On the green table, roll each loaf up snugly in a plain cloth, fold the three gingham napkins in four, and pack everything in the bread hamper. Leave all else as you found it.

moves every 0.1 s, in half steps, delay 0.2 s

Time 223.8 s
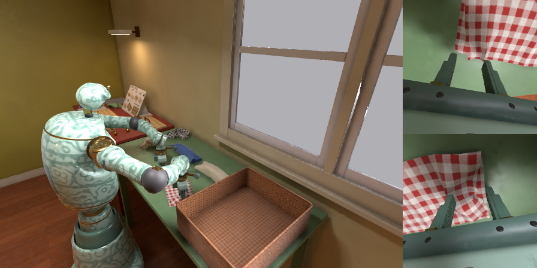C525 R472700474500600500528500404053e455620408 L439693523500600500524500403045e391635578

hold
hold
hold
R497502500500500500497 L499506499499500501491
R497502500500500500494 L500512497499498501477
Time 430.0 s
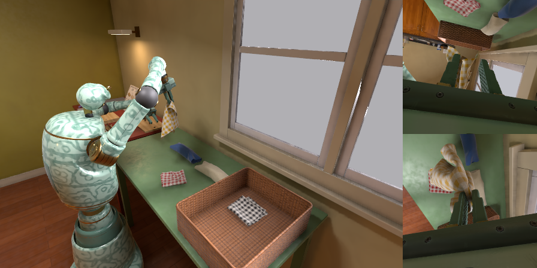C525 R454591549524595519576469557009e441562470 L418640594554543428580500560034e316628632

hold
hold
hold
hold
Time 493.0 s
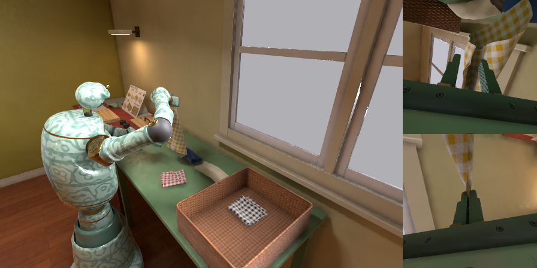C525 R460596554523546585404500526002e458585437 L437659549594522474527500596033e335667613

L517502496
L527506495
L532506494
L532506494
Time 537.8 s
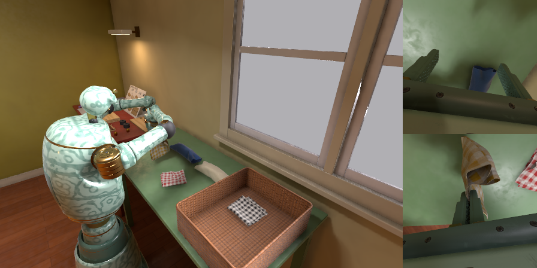C525 R425662567496599510568510427003e454608495 L412666626512599508579486559103e334618610

R545444463498476493500
R546450458500476492500
R549456455500474492500
R555462455497474492500
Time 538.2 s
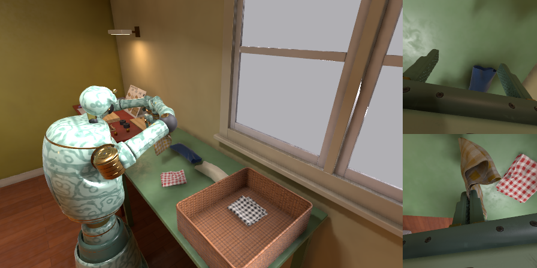C525 R433648561500600510580505440003e458598488 L412666626512599508580486559103e334618610

R559466454497472492500
R560470452498472490500
R559474451498472490500
R560476452497474492500
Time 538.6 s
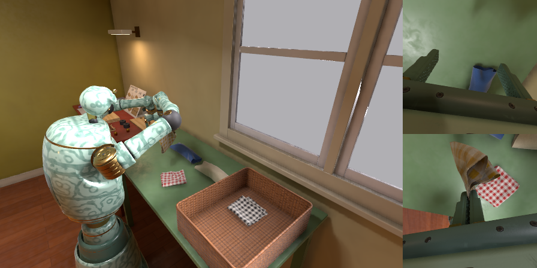C525 R444639552505599510591500458003e464590478 L412666626512599508579486559103e334618610

R560478452497474492500
R562480451498476493500e523492445
R562482451498476493500e523498445
R563484452498476490500e518494448
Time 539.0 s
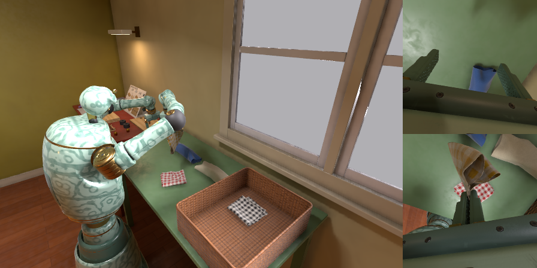C525 R458634541510599510597493477003e470586466 L412666626512599508579486559103e334618610

R563484452498476490500
R562486451498476493500
R562488451498476493500
R562492451497474492500
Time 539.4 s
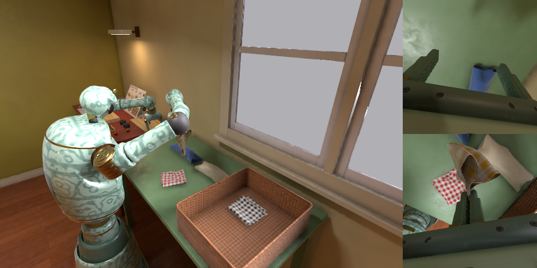C525 R472631531514598512599486495003e474585453 L412666626512599508579486559103e334618610

R563492449497474492500
R561494448500476492500 L499498499
R561496448500478492500
R560498449498482493500
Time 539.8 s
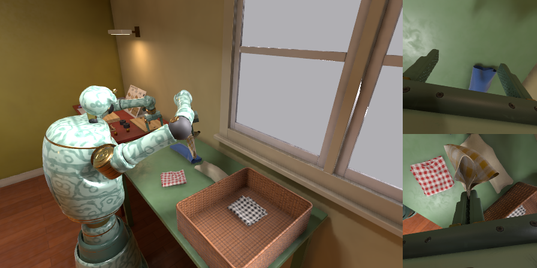C525 R485629520517598514597481514003e476585441 L412666626512599508579486559103e334618610

R559498451497486494500
R559498451497488494500
R561498448500488494500
R560500446500490494500
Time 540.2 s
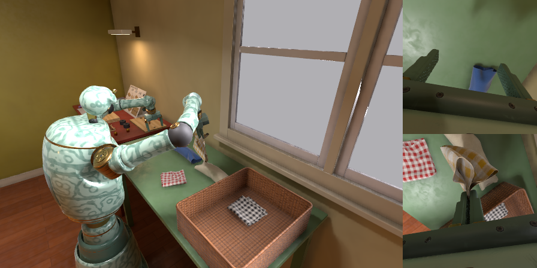C525 R499629509520597516593476528003e477587430 L412666626512599508579486559103e334618610

R559500448500490494500
R559498448500488494500
R559498448498488493500
R560498446498490493500
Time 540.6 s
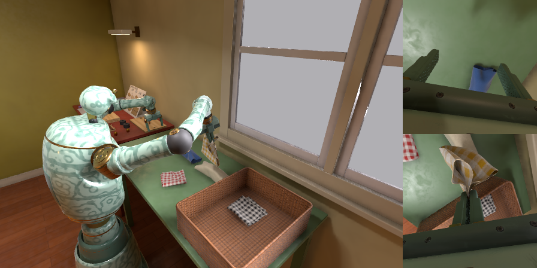C525 R512629498522596517589473535003e478589421 L412666626512599508579486559103e334618610

R560498446498490496500
R559498448498488496500
R559500448500488494500
R557500447500490494500
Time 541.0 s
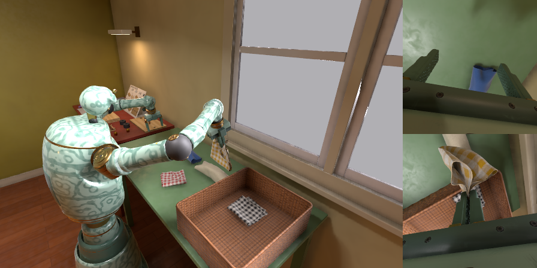C525 R526629487525595519585470543003e477592415 L412666626512599508579486559103e334618610

R557498447498490493500
R557498447498488493500
R556498448500490494500
R545498457498492496500
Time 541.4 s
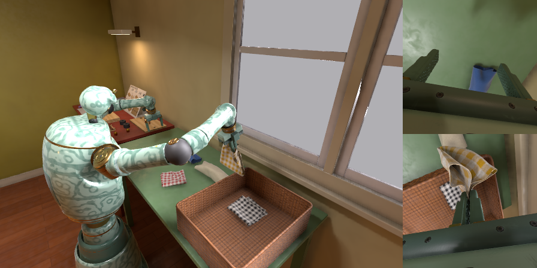C525 R538629475527594521580467550003e477594412 L412666626512599508579486559103e334618610

R530498470498494496500
R515498487
hold
hold
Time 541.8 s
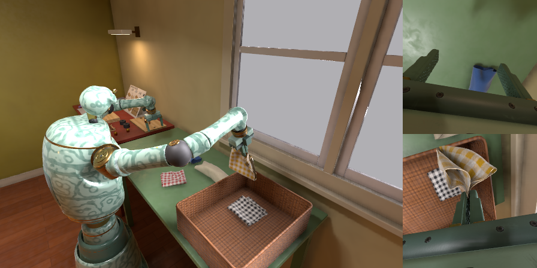C525 R548629466528593522575464556003e477595411 L413666626512599508579486559103e334618610

hold
hold
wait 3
B500495500
B500484500
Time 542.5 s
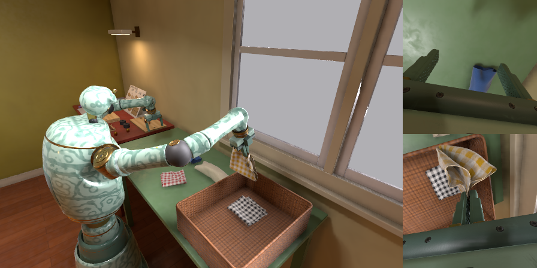C525 R549628466529593522575464556003e477595411 L412666626512599508579486559103e334618610

B501471500
B502461500
B502453500
B501448500
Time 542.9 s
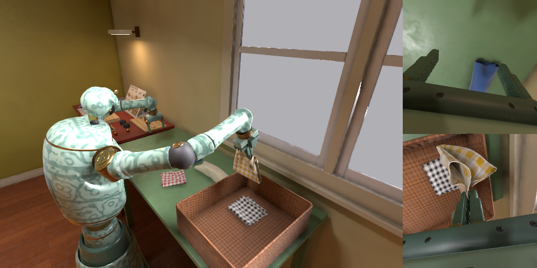C525 R554628459529593521575464556003e481595406 L417666619512599508579486559103e338618604

B501447500
B501450500
B501456500
B501466500
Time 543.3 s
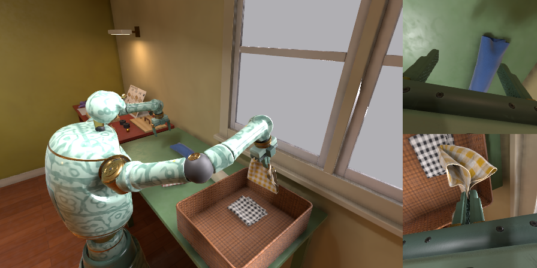C525 R568628441529593522575464556003e495595389 L432666601512599508580486559103e352618587

B501477500
R494496503
hold
hold
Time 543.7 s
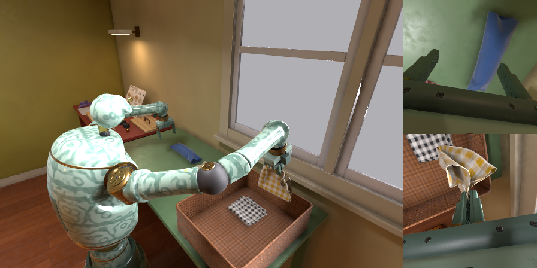C525 R577629430528593522575464556003e504595377 L440666591512599508580486559103e361618575

hold
hold
hold
hold
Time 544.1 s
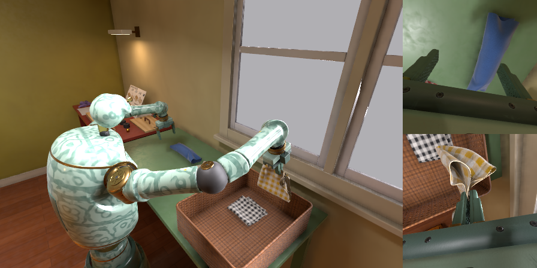C525 R576629431529593522575464556003e504595377 L439666591512599508579486559103e361618575

hold
hold
hold
hold
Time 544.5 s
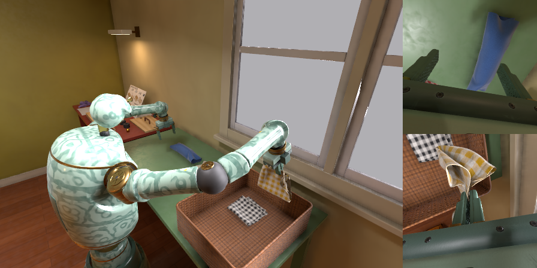C525 R576629431529593522575464556003e504595377 L439666591512599508579486559103e361618575

hold
hold
hold
hold
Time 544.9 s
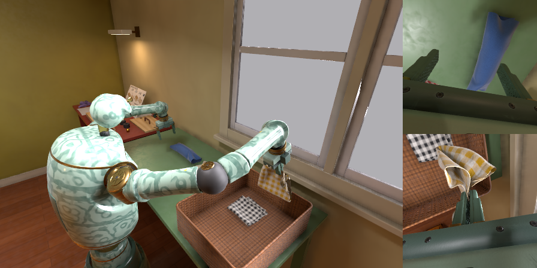C525 R576629431529593522575464556003e504595377 L439666591512599508580486559103e361618575

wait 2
R508506500
R518516498501500499500
R527526497
R531530496501500496500
R532534497
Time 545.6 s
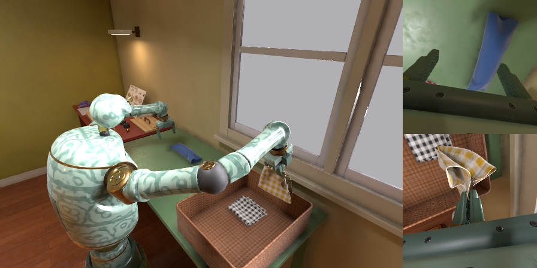C525 R578630431529593522575464555003e505596378 L439666591512599508579486559103e361618575

R531536499501500496500
R528538499503500497500
R523540499504500496500
R518542501
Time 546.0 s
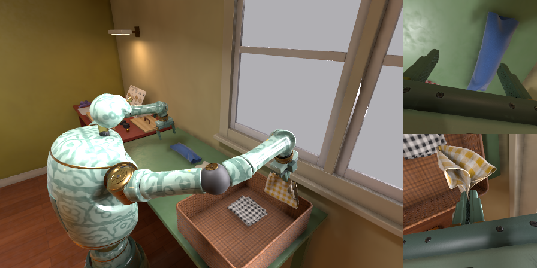C525 R585638430531592523574462555003e507600381 L439666591512599508579486559103e361618575

R514544502501500496500
R513544504503498497500
R510544504503498497500
R510546504503500497500
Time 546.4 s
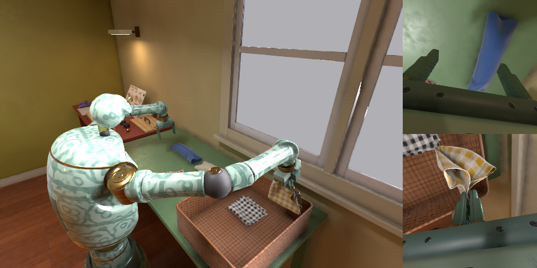C525 R590647431533591524573459554003e508605383 L439666591512599508579486559103e361618575

R509546502503500497500
R506546503503500497500
R503544500501500496500
R501536499
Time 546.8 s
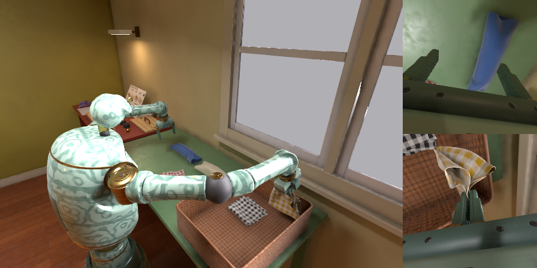C525 R592658432534590526572457554003e509610383 L439666591512599508579486559103e361618575

R500524500501500499500
hold
R500502500
hold
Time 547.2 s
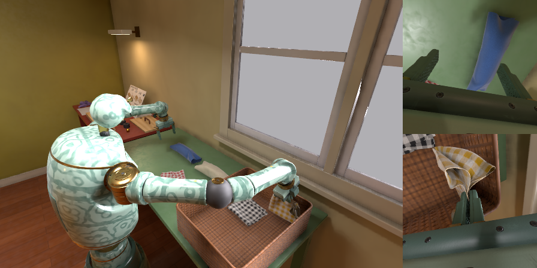C525 R593666432536589527572455553003e510614382 L440666591512599508580486559103e361618575

hold
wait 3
R494506497501500499500
R490516496503500497500
R486524492503498497500
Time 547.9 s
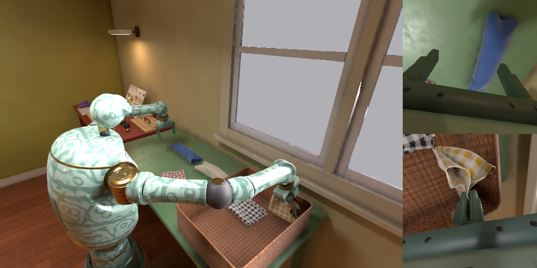C525 R593666432536589527572455553003e510614382 L439666591512599508580486559103e361618575

R483528489504498496500
R478526485504500493500
R475524483504500493500
R474520481505500494500
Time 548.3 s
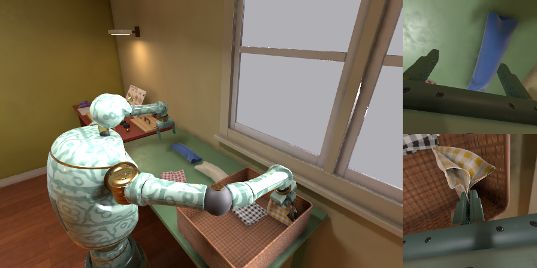C525 R590671431538588529570452552003e508617376 L440666591512599508580486559103e361618575

R472520483507500495500
R474522481505498494500
R475522483504498496500
R475522483504500496500
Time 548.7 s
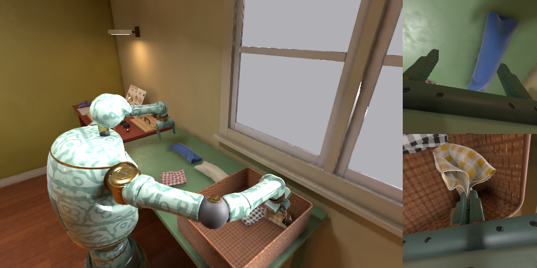C525 R585676427543585532568447550003e504619366 L439666591512599508580486559103e361618575

R475522483504500496500
R475522483504500496500
R475524483504500496500
R475524483504500496500
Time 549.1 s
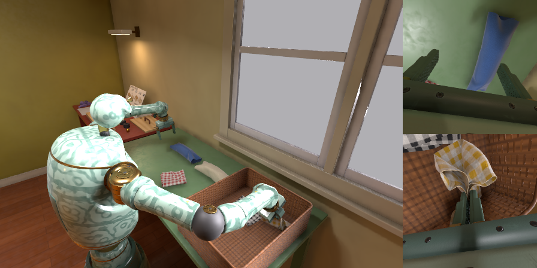C525 R580681423546582534566443549003e500621359 L439666591512599508580486559103e361618575

R475524483504500496500
R477524484504498496500
R477524484504498496500
R477524481504500496500
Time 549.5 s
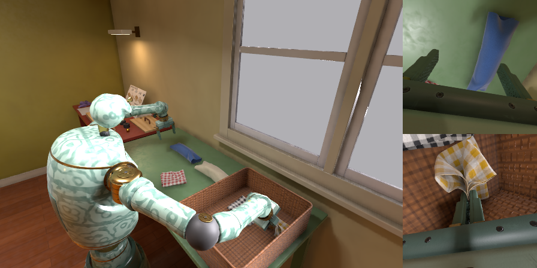C525 R575686419549579536564439547003e496622353 L439666591512599508580486559103e361618575

R475524483503500497500
R475522483501500496500
R477522484501500496500
R481518485503500497500
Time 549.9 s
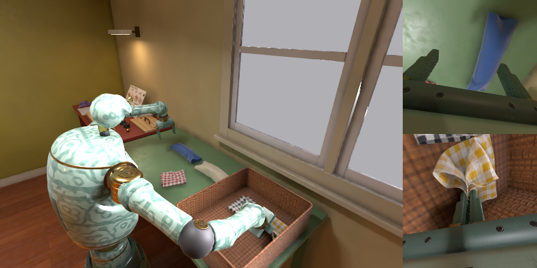C525 R570692416551577538562436546003e493623348 L439666591512599508580486559103e361618575

R487512491
hold
R497500497
hold
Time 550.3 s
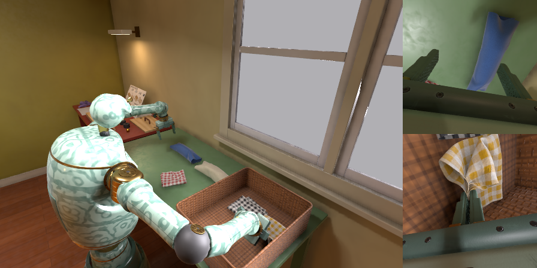C525 R566696413553575539560434545003e490624345 L439666591512599508580486559103e361618575

hold
hold
R497500500503500497500
R497502500505500494500
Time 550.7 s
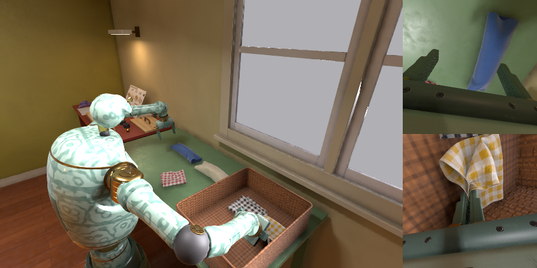C525 R566696412553575539560434545003e490624345 L439666591512599508580486559103e361618575

R497504497505500491500
R496506496505500491500
R496504496505500494500
R496502499504500496500
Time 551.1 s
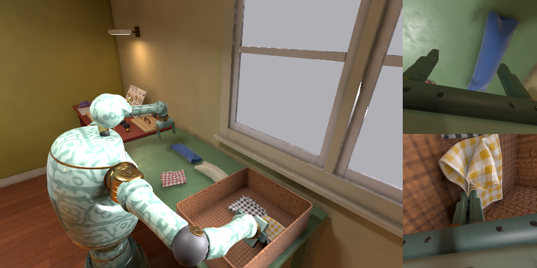C525 R565697412556572541557430543003e489624344 L439666591512599508580486559103e361618575

hold
R499498499
hold
hold
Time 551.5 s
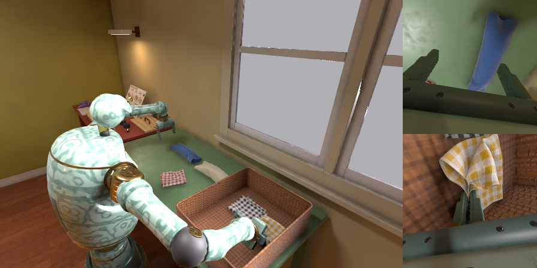C525 R565698412558569543556428541003e488624344 L439666591512599508580486559103e361618575

hold
R506494503500500500511
R510486507500500500537
R510482507499500501500
R504482501497500503500
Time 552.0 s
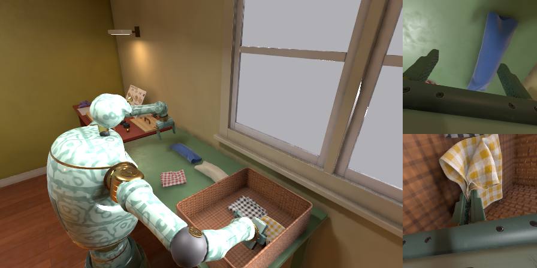C525 R565697412558569543556428541014e488624344 L439666591512599508580486559103e361618575

R491486492496500504500
R478492483496500504500
R469496477496500507500
R469496477495500509500
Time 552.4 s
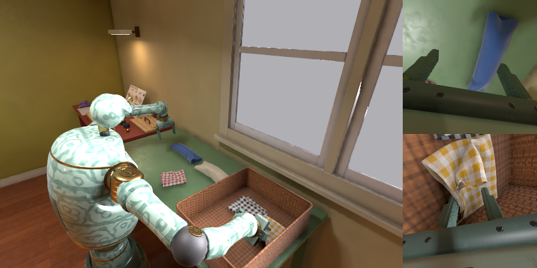C525 R566694412556571542557430543040e488623343 L440666591512599508580486559103e361618575

R475488483491502513500
R481478488487502518500
R486470495488500516500
R489468498489498515500
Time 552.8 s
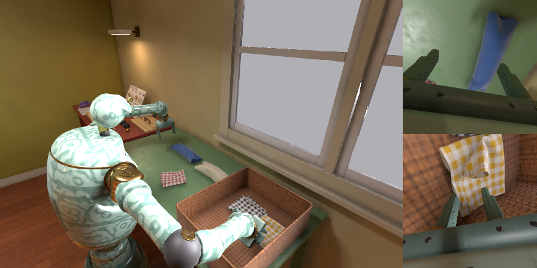C525 R560693408551577538562436545040e484622340 L439666591512599508579486559103e361618575

R493466499491500513500
R494468500492500512500
R496474502492500509500
R499480501495500506500
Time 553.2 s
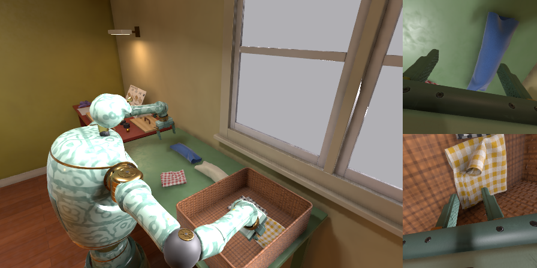C525 R557686407542585531569447550040e485621340 L439666591512599508579486559103e361618575

hold
R500496500
hold
hold
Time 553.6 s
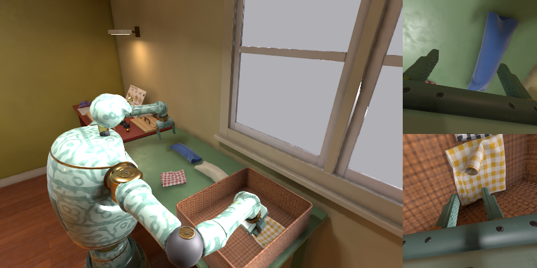C525 R557682407538588528571453553040e486620341 L439666591512599508580486559103e361618575

hold
R507500501499500501495
R517500505497500503487
R526502507496500504500
R530504509495500506491
R529506510495500506500
